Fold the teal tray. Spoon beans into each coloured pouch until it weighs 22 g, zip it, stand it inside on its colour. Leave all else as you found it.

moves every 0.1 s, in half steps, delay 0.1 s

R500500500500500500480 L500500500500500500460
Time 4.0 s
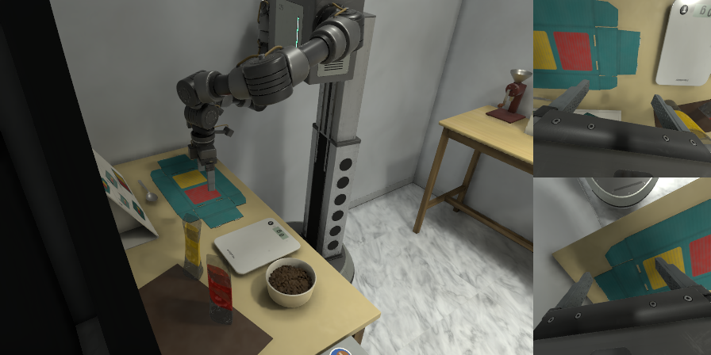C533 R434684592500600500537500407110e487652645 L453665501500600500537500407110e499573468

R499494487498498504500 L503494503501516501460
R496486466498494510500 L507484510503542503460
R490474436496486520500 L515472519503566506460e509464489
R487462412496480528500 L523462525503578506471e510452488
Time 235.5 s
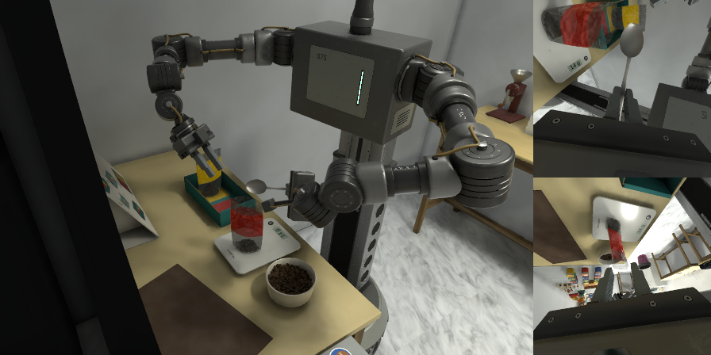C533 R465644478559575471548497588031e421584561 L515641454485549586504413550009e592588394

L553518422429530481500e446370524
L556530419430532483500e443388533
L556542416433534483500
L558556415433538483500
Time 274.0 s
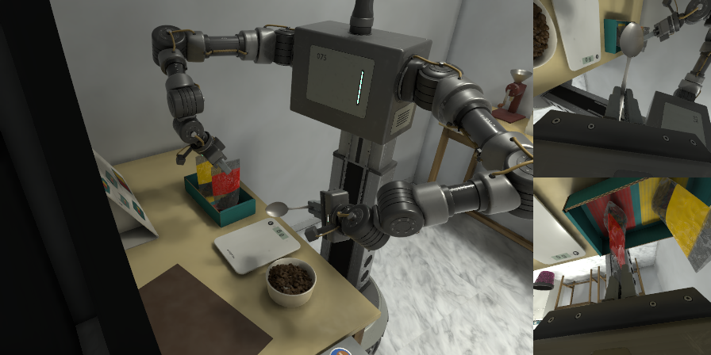C533 R469667515547584529447500585002e424577548 L528646444462540584490409539009e617593394

R500516500
hold
hold
hold
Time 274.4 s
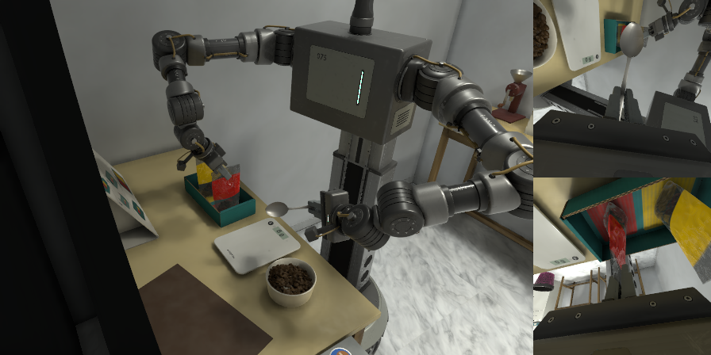C533 R469671515546584529447500585002e424580548 L528646444462540584490409539009e617593394

hold
hold
hold
hold
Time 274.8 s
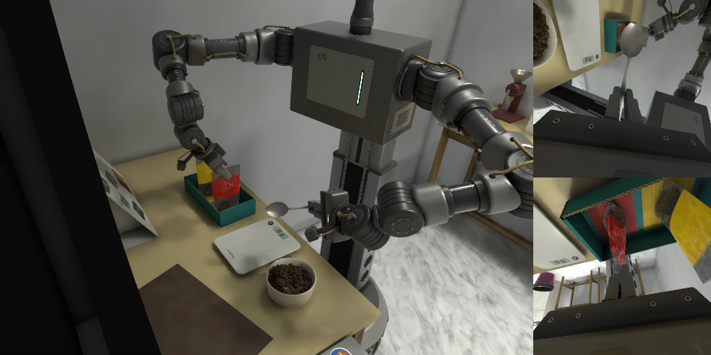C533 R469671515546584529447500585002e424580548 L528646444462540584490409539009e617594394

hold
hold
hold
hold
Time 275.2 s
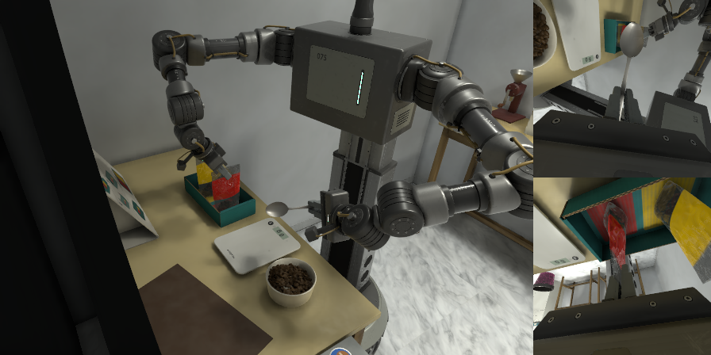C533 R469671515546584529447500585002e424580548 L528646444462540584490409539009e617594394

hold
hold
hold
hold
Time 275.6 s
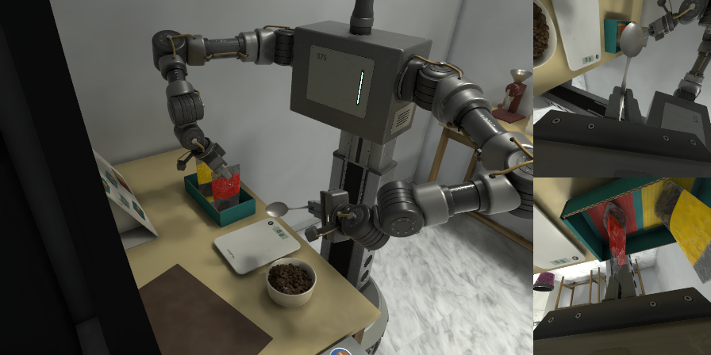C533 R469671515546584529447500585002e424580548 L528646444462540584490409539009e617594394

hold
hold
R500500500500500500528
hold
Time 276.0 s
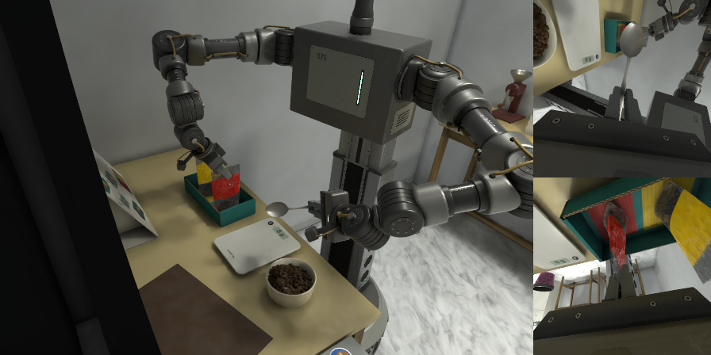C533 R469671515546584529447500585002e424580548 L528646444462540584490409539009e617594394

hold
hold
hold
hold
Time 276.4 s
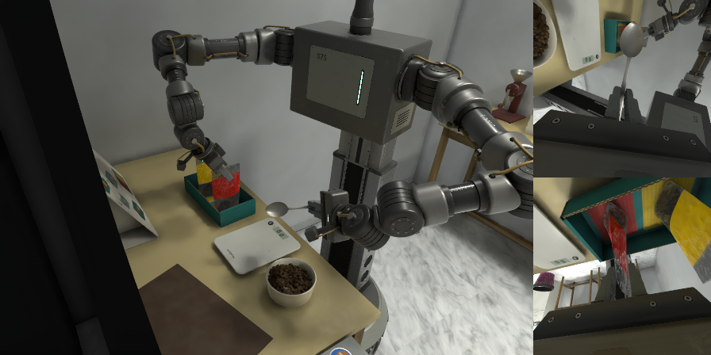C533 R469671515546584529447500585029e424580548 L528646444462540584490409539009e617594394

R500498500
R500484500
R500462500
R500444500e498456510
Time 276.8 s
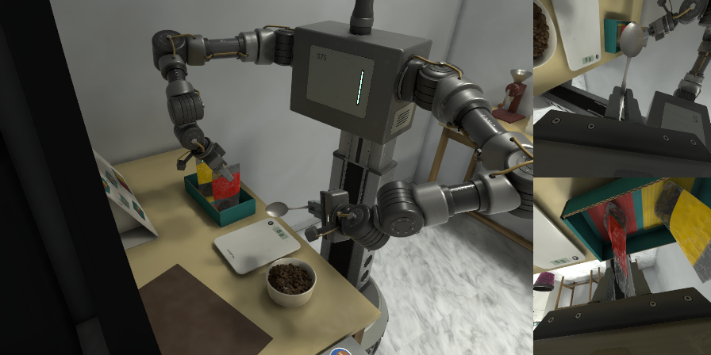C533 R469670515546584529447500585030e424580548 L528646444462540584490409539009e617594394

R501434501
R501436501
R500442500
R500462500
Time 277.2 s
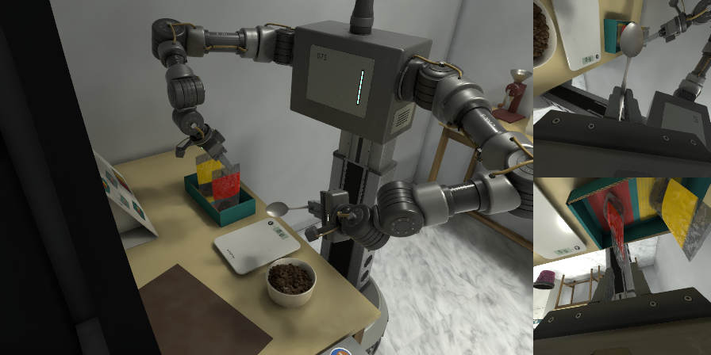C533 R469658515546584528447500585030e424571550 L528646444462540584490409539009e617593394

hold
hold
R500500500
hold
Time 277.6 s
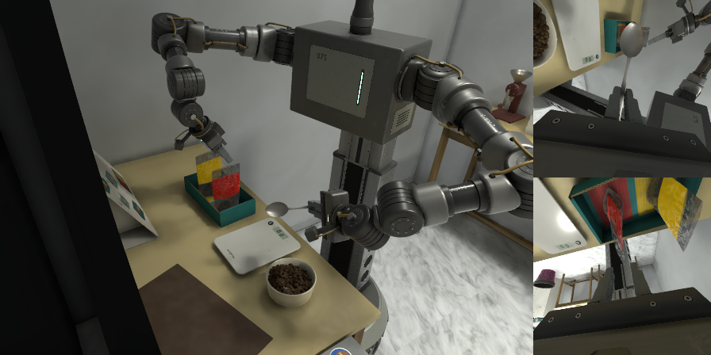C533 R469653515546584529447500585030e424568551 L528646444462540584490409539009e617593394

R503496494499498501500 L502498493500494492500
R511490476494490503500 L503496473504484472500
R519476456491482505500 L504494456507472451500
R527456435487476509500 L504494445507464437500
R533436424484472515500e547428430 L504494445508460431500
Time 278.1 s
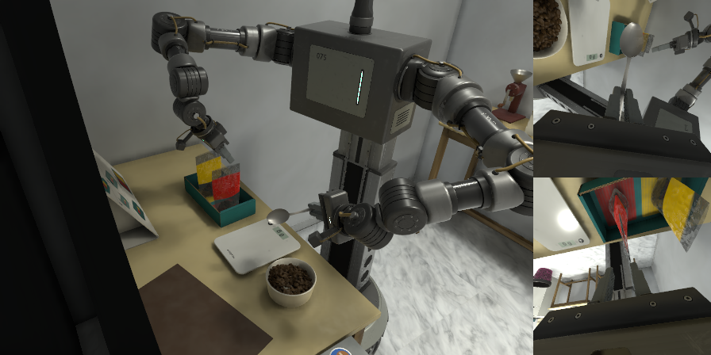C533 R471651511543585529442502582030e426566547 L528645440461544581471411535009e618592394

R536422424482472519500e560400435 L504492451508458431500
R534416431482474522500e566394445 L503490459508458431500
R533410438482476525500e566406456 L502488466506458432500
R531406439480476526500e568410465 L497486473505456431500
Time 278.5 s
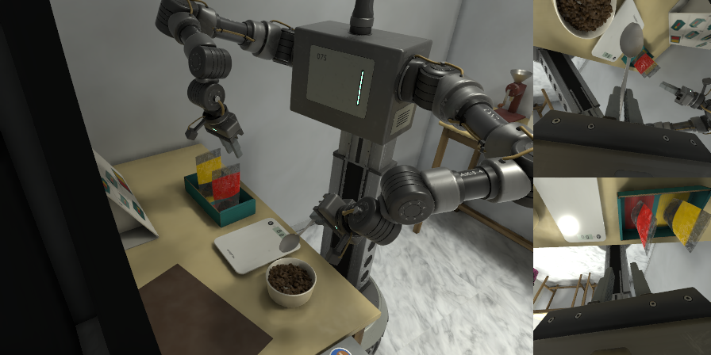C533 R477637496528593525428503569030e437549534 L529644430464558573426434516009e616586394

R527404443479476527500e573408474 L497488481505456431500
R525402447479478530500e588394487 L496488487503456432500
R526400452477478531500e596392499 L497488494502458436500
R525404459479480530500e592406506 L497488500501464448500
